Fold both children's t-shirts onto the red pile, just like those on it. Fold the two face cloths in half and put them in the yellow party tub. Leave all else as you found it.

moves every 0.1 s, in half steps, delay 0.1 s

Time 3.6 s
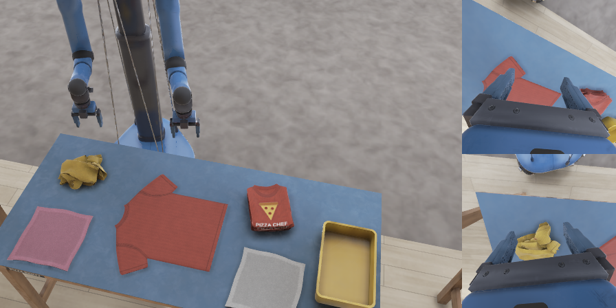C550 R342880612500600500600500503094e327840688 L456863582500600500600500503094e442828657

hold
B501502499
B504508497
B508515495
B511523493
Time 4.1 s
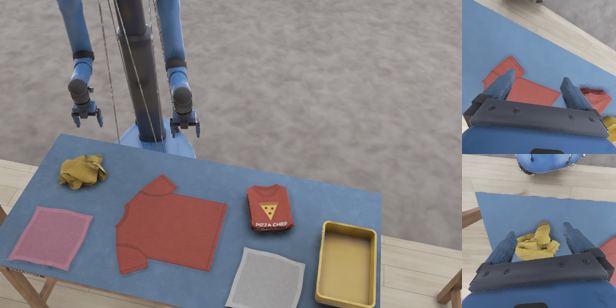C550 R343880611500600500600500503094e328840687 L457863580500600500600500503094e443828656

B515530490
B518537487
B521543486
B524548484
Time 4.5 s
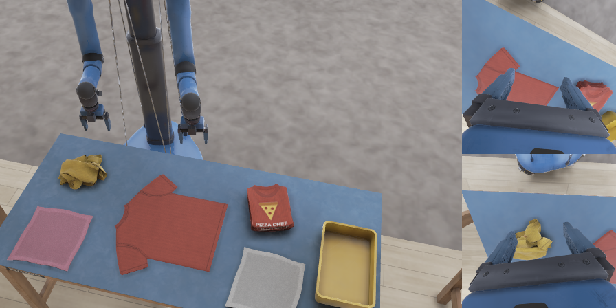C550 R354880605500600500600500499094e340840683 L467863571500600500600500499094e454828648

B527552482
B528555481
B529557480
B530560479
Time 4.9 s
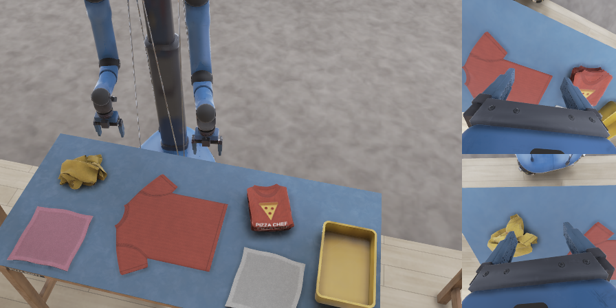C550 R372880595500600500600500494094e362840674 L483863555500600500600500494094e473828633

B531561479
B531561480
L500500500 B531560480
B530558480
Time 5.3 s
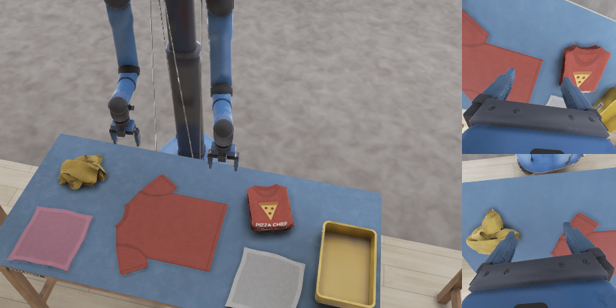C550 R391880583500600500599500487094e386840662 L500863535500600500599500487094e494828614

B528555481
B526552482
B524547484
B521542486
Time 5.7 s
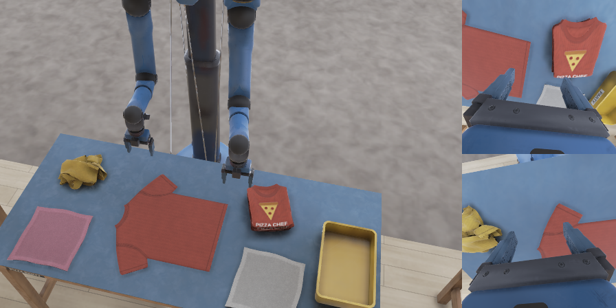C550 R408880570500600500598500482094e408840649 L513864516500600500598500482094e513828595

B518536488
B515530489
B511523492
B507516495
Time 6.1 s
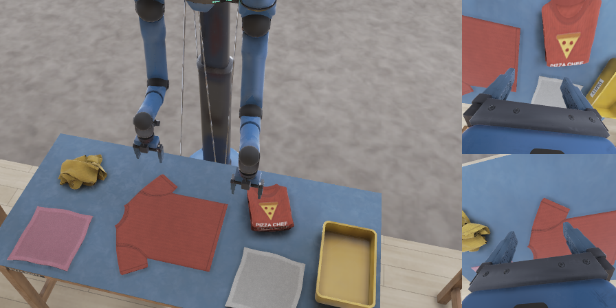C550 R418880562500600500598500478094e422840640 L521864504500600500598500478094e525828581

B504508497
hold
hold
hold
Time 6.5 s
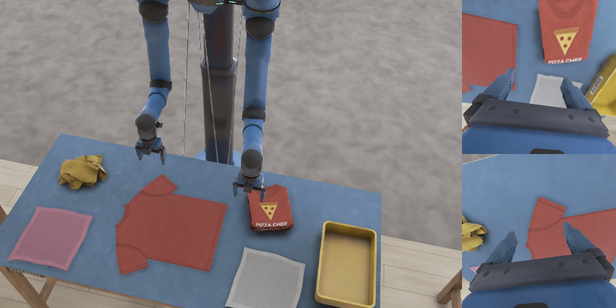C550 R420880560500600500597500477094e425840638 L523863502500600500597500477094e528828578

hold
hold
hold
R502504499 L502504499
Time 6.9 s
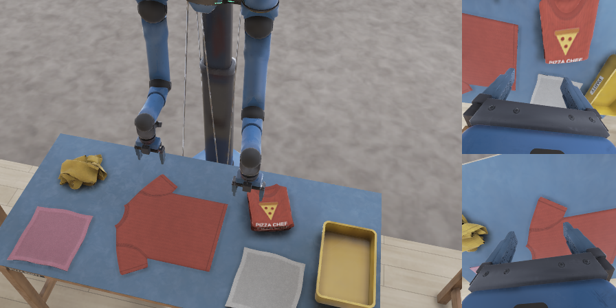C550 R419880561500600500597500477094e425840638 L522863502500600500597500477094e528828578

R498516501e500516500 L498514501e500516500
R499530503e500534500 L498530501e500534500
R498542501e500542500 L498544501e500544500
R499552498e501542502 L500552500e499544503
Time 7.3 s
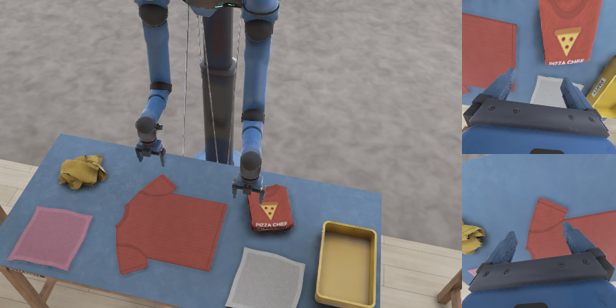C550 R420885561500600500597500477094e425844638 L522869502500600500597500477094e528832578

R502550499e501542502 L500548500e499542503
R503540501e500540500 L502540499e500540500
R500536500e500540500 L500536500e500540500
R498538501e500540500 L501538502e500540500
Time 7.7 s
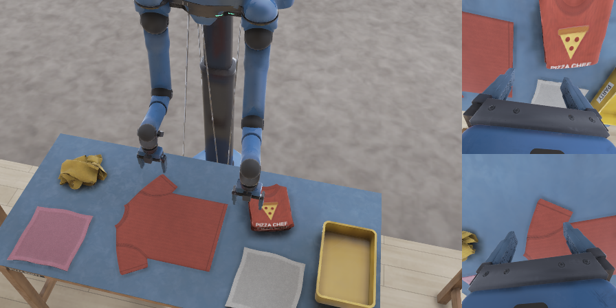C550 R420896560500600500597500477094e425853638 L522879502500600500597500477094e528841578

R498532501e499540498 L499532503e499540498
R500516500e501530497 L500518500e501530497
hold
L500498500
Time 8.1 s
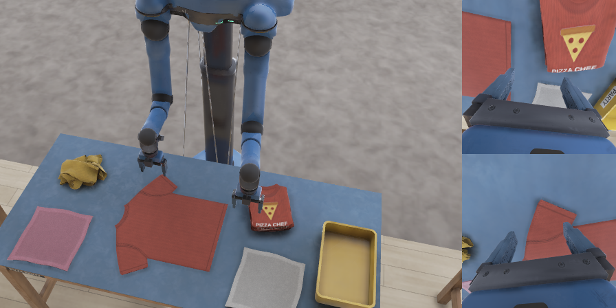C550 R419901560500600500597500477094e425862638 L522885502500600500597500477094e528849578

hold
hold
R501502502500498500460 L499500503500502500460
R501502502500492500460 L492500507500508500460
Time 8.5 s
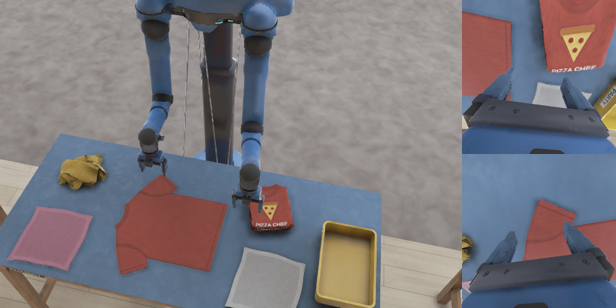C550 R420901560500600500597500478094e425862638 L522884502500600500597500477094e528849578

R504504503500482500460 L483502514500518500460
R505504502500474500500 L476504522500526500500
R506506503500468500460 L471504527500532500464
R506506503500466500465 L470508528500534500500
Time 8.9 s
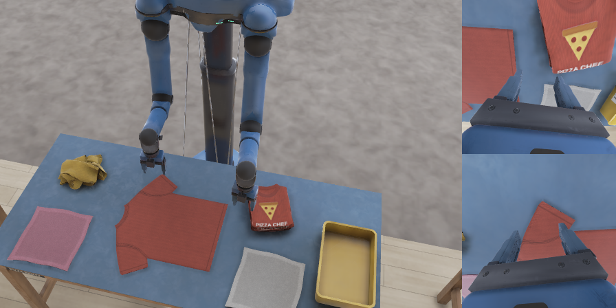C550 R421902561500600500600500493070e425862638 L518885506500600500593500462057e527851581

R506508503500466500500 L471510527500534500500
R506508503500466500500 L473512526500534500500
R506508503500466500500 L474514523500532500500
R506508503500466500500 L476518522500532500500
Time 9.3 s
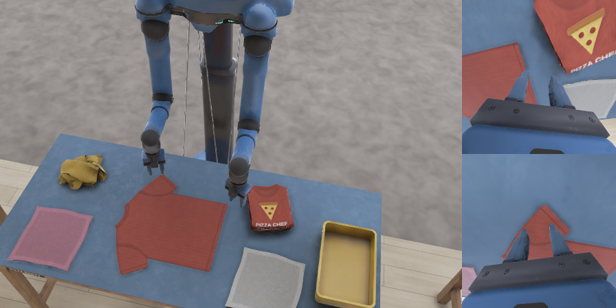C550 R422904562500600500598500520042e426862639 L512887511500600500579500439043e525853586

R505510504500466500500 L478518521500534500500
R505512504500466500500 L478518521501534502500
R506512503500466500500 L479518520501534502500
R506510503500466500500 L480520518500534500500
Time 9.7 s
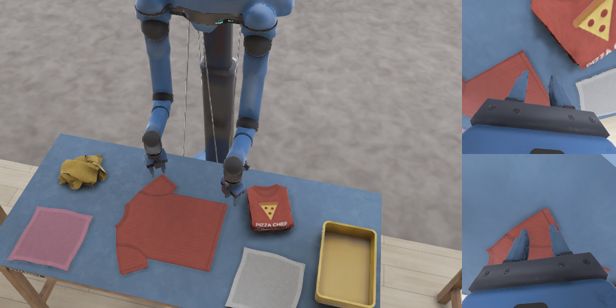C550 R423907562500600500589500545042e426862641 L507892516500600500561500421043e524855590

R505510504500468500500 L480522518500534500500
R505512504500468500500 L482522517500534500500
R505512504500466500500 L484522516500534500500
R505512504500466500500 L486526517500532500500
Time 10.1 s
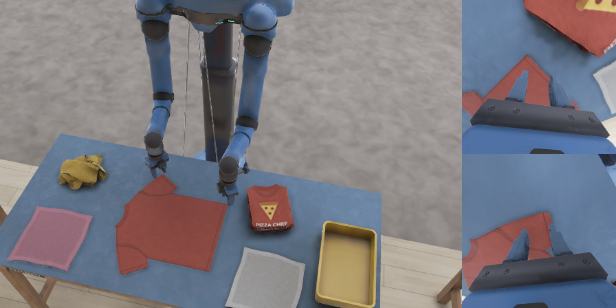C550 R424909563500600500575500566042e426862642 L502896520500600500538500407043e523857594

R505514502500466500500 L487530514500532500500
R505516502500466500500 L486536512500534500500
R505516504500466500500 L488540511500534500500
R505516504500466500500 L489542513500534500500
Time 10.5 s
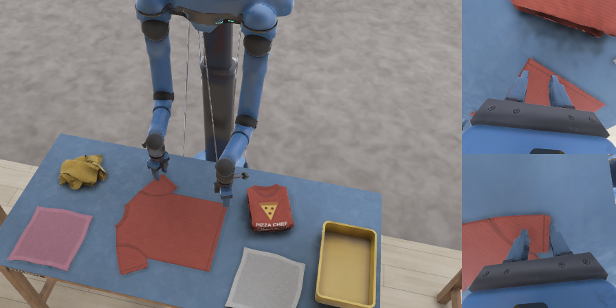C550 R425913564500600500555500584042e426862643 L499904523500600500513500401043e523858598

R505516504500466500500 L491542512500534500500
R503516505500468500500 L491544509500532500500
R502516504500472500500 L493542508500528500500
R503512501500478500500 L494532506498522501500
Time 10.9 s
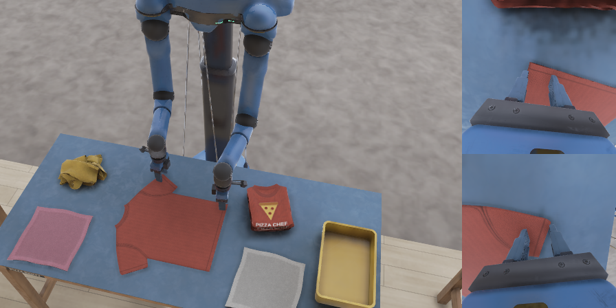C550 R426916565500600500532500595042e426862644 L497914525500600500487500401043e523859600

R503508501500486500500 L496522502498516501500
R501504502500494500500 L499510503
hold
hold
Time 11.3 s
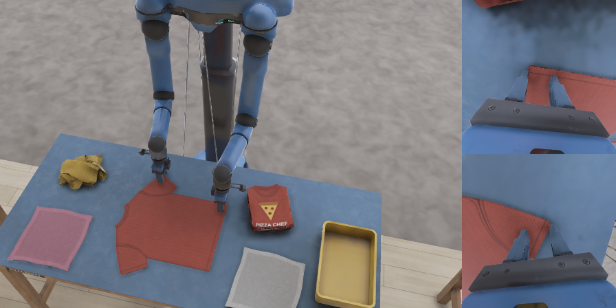C550 R427918565500600501523500597042e426862644 L496918526500600500478500402043e523859601

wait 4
R498500501 L497500499
hold
L500498500
hold
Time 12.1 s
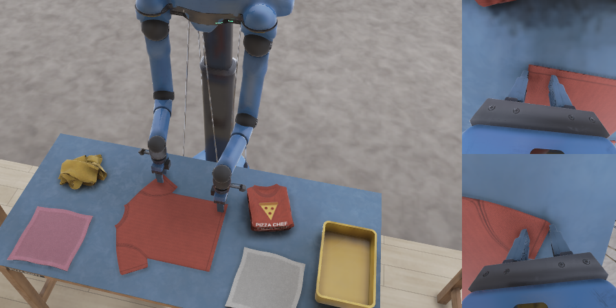C550 R426918565500600500523500597042e426862645 L496918526500600500478500402043e523859601

hold
R497502499 L500504500
R495508498499498498500 L501510497
R492512498 L499512494
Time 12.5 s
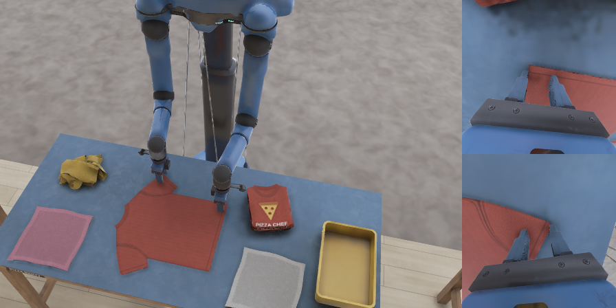C550 R426918565500600500523500597042e426862645 L496918526500600500478500402043e523859601

R491512496 L499512494503502501500
R494510497 L500512496
R497508499 L501508497500500500500
R498508501 L500502500
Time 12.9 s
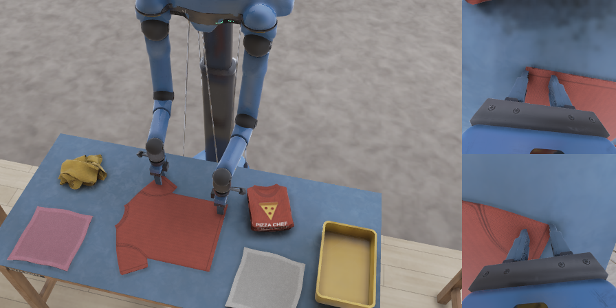C550 R424921564501600500522500598042e426862644 L496921524500600501477501403043e522858599

R498508501
L500504500500500500497
L500504500500500500509
L500506500502500499490
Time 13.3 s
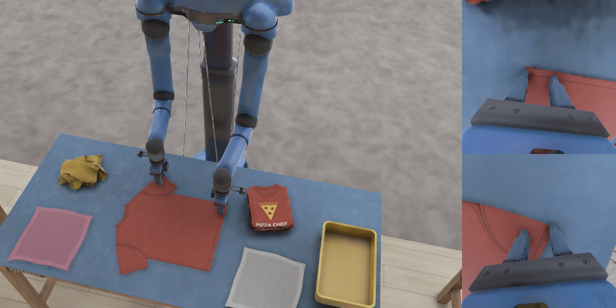C550 R424921564501600500522500598042e426862644 L496921524500600500477500403043e522858600

R498506501 L500506500502500499509
hold
hold
L501504502
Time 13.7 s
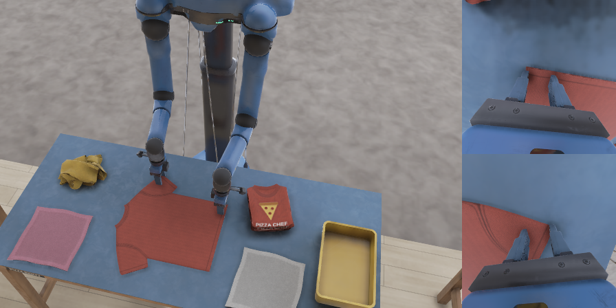C550 R424921564501600500522500598042e426862644 L496921524500600500477500403035e522858600

hold
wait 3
R498506501500500500492 L500506500502500499492
hold
hold
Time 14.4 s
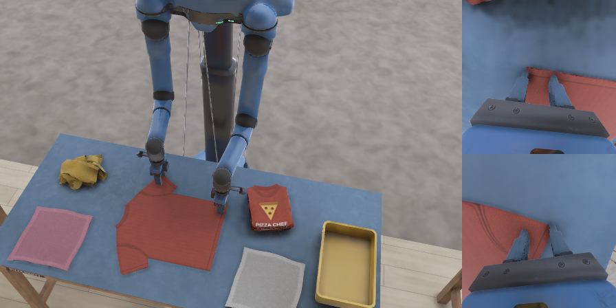C550 R424921564501600499522500598042e426862644 L496921524500600500477500403042e522858600

R500506500501500502500 L500504500
hold
R498506501500500500492 L500506500500500500492
hold
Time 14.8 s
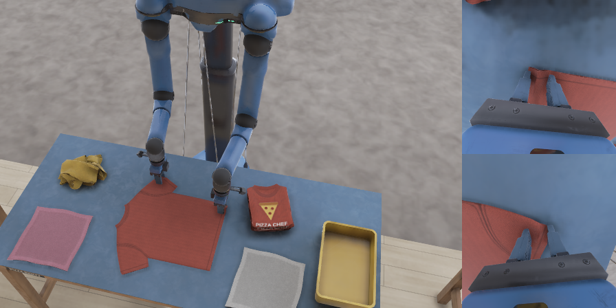C550 R424921564500600499522500598028e426862644 L496921524500600500477500403028e522858600

R499504503501500502492 L501504502503500501492
R500506500
R500506500500500500492 L501506502502500499492
hold
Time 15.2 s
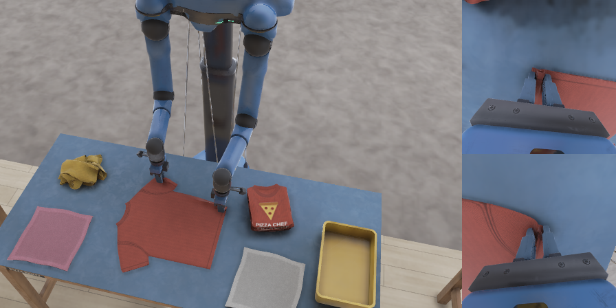C550 R424921564500600499522501598013e426862644 L496921524500600500477500403012e522858599

R499506503500500500495 L501506502500500500496
hold
R501508502503500501497 L501506502502500499497
hold
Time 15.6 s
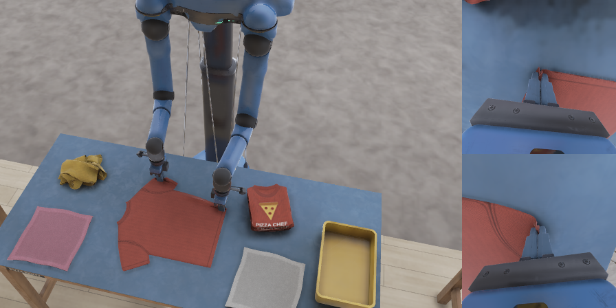C550 R424921564500600499522501598004e426862645 L496921524500600500477500403004e522858600

hold
hold
R501506502
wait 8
R501508502
hold
hold
hold
R500494509 L500492509
R502482520502500499500 L502482517
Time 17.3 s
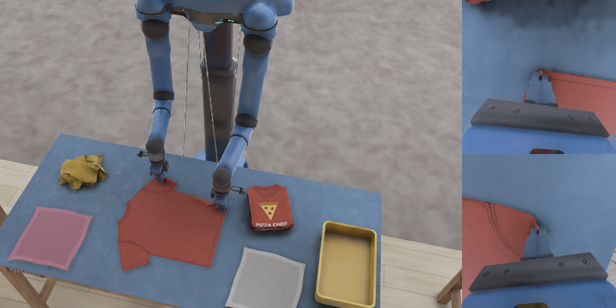C550 R424921564500600499522501598003e426862644 L496921525500600500477500403004e522858600

R502478529 L504480528
R502484538 L504486537
R505488543 L505492543
R505490547 L506494545
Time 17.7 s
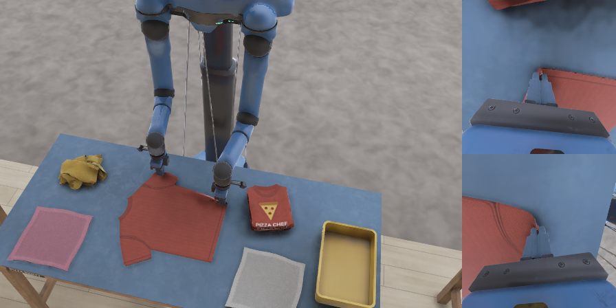C550 R425917571500600500522500598003e426862650 L497917531500600500477500403004e524860605

R506492549 L506496549
R505494552 L505498552
R505496554 L507500555
R507498558 L508500560
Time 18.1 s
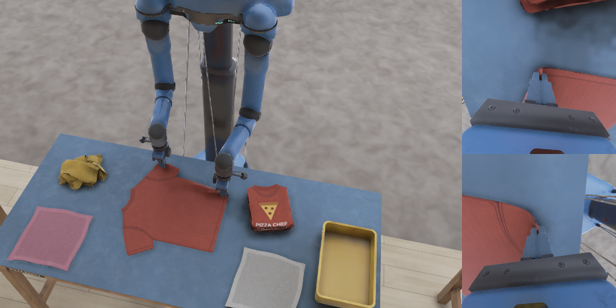C550 R426915582500600500522500598003e426862660 L498916542500600500477500403004e527862615

R508498557 L508498560
R507498555 L508498557
R506500545 L504500545
R503500530 L504502532
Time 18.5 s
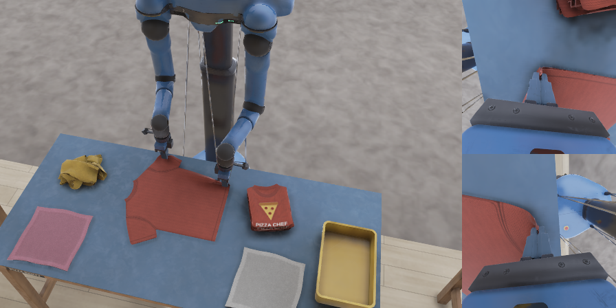C550 R427915594500600500522500598003e426859673 L500916555500600500478500403004e532862627

R501500515 L501500515
L500500504
hold
hold
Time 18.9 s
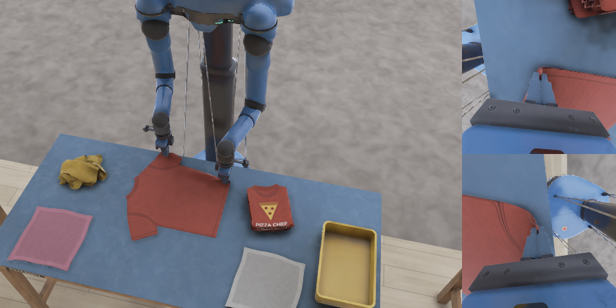C550 R428915597500600500522500598003e425858677 L500916558500600501477501403004e534862630

hold
L500500500
hold
hold
R497486495 L500498500
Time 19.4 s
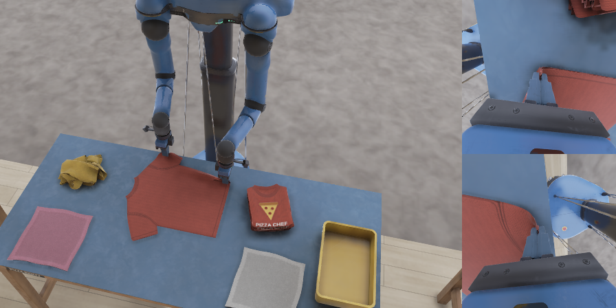C550 R428915597500600500522500598003e425858677 L500916558500600501477501403004e534862630

R496470489 L500494500
R495456478498500501500 L499490498502498499500
R494450469496500502500 L500488496504498500500
R493456463496500502500 L499490494504500500500
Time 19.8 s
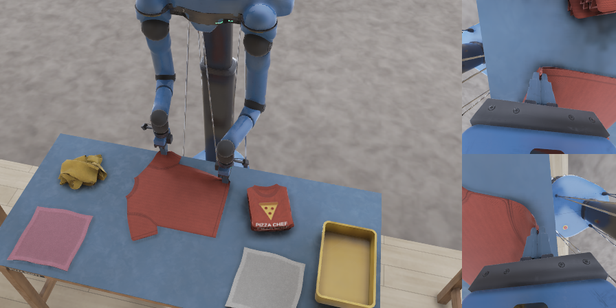C550 R427907594500600499522501598003e426859674 L500915558500600501478501402004e533862630

R490466457496500502500 L498492492504500500500
R487472452496500500500 L499490489506500499500
R487476448 L498488488508500498500
R486482441498500501500 L497490486507500496500
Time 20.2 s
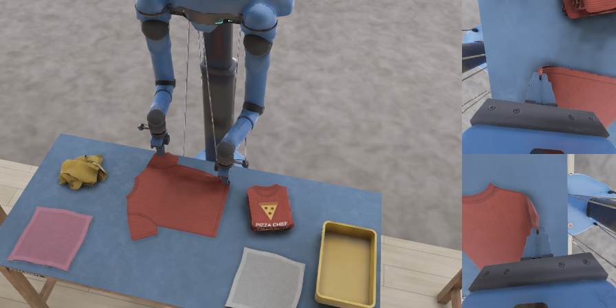C550 R425900584499600496522504597003e426861665 L500913556501600506478506403004e532862626

R484486438496500502500 L495492482505500497500
R484490438 L497496481508500498500
R485496440500500500500 L498496483509500500500
R487504439506500499500 L496498484508500498500
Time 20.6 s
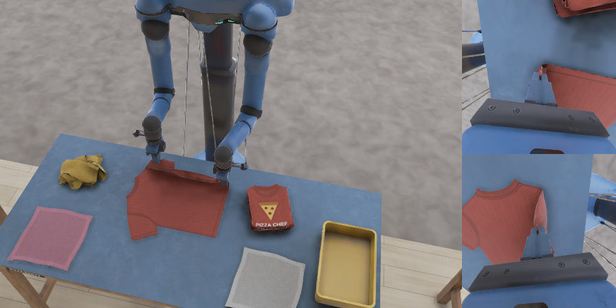C550 R421897570499600495522506597003e426862651 L499911552503599512479512403004e529862619

R487510439510500497500 L495502482508500498500
R485514440510500497500 L497504481508500498500
R486520441511500499500 L497504481510500497500
R487522448514500497500 L495506482511500499500
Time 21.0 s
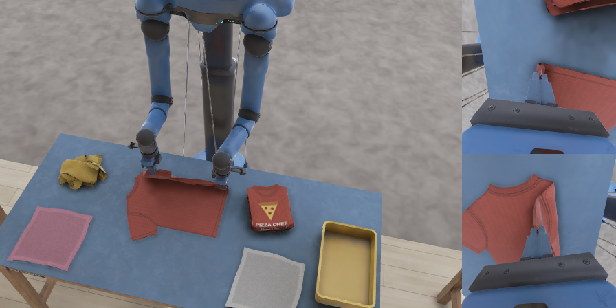C550 R418900556501600502522498597003e425861634 L498912548504598518479518404004e526861612

R488524454518500495500 L496506484511500499500
R490530457524500494500 L496508484512500498500
R491536462528500494500 L496512484514500497500
R492540468531500494500 L497514486513500495500
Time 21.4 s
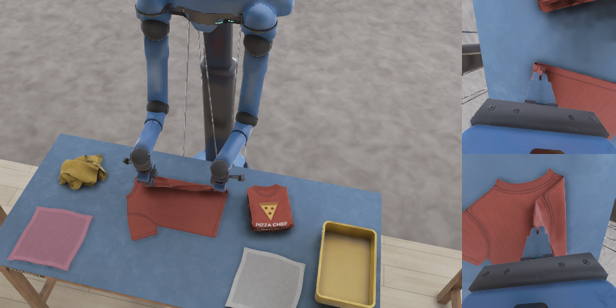C550 R416907546505598519522481596003e423856617 L497914544505596527479528406004e523860604

R495542473528500494500 L498514488511500496500
R497536481522500495500 L500512491511500499500
R497526490514500497500 L499508494506500499500
R499514498508500498500 L499504498504500498500
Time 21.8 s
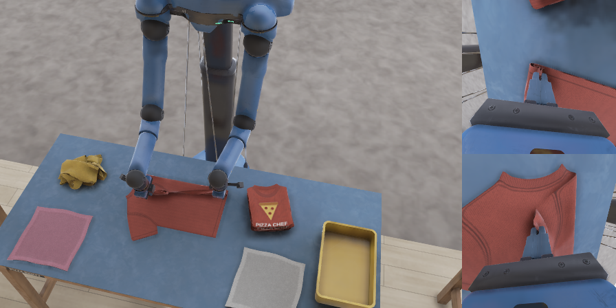C550 R415915541509592538521461590003e420846598 L496917542508593535480536409004e520857596

hold
hold
hold
hold
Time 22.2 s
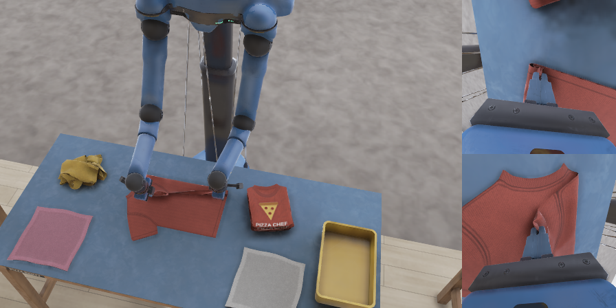C550 R415916541509591540520459589003e419843594 L496917542508593536480537409004e520857595

hold
R500500500500500500530 L500500500500500500530
hold
hold
hold
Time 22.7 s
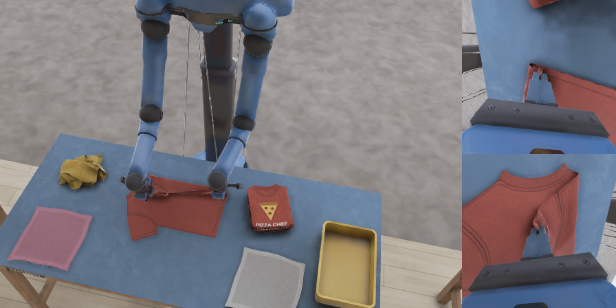C550 R415916540509591540520459589009e419843594 L496917542508593536480537409004e520857595

hold
hold
hold
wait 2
R497498490496500502500 L499500489498502501500
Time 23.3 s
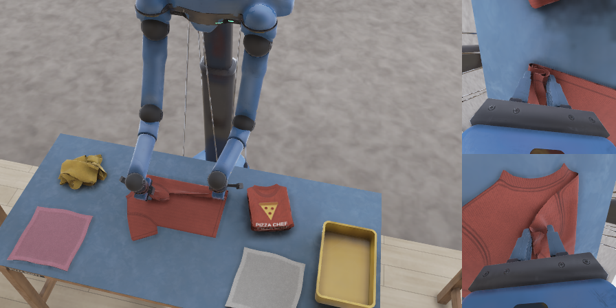C550 R415916540509591540520459589033e419843594 L496917542508593536480537409034e520857595

R493498474492500502500 L495500475496502502500
R490496457486500503500 L491496459492500502500
R489494447478500505500 L487494448486500503500
R487488443474500507500 L486490446481500506500
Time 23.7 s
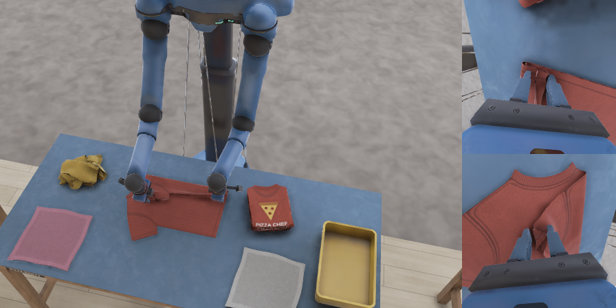C550 R413916535508594534521465591033e419842592 L495917536507594533479534408034e519855592

R486484446474500507500 L486482446478500505500
R488476449478500505500 L488474449480500504500
R490470453484500504500 L488468454484500504500
R491462455486500503500 L489462456486500503500
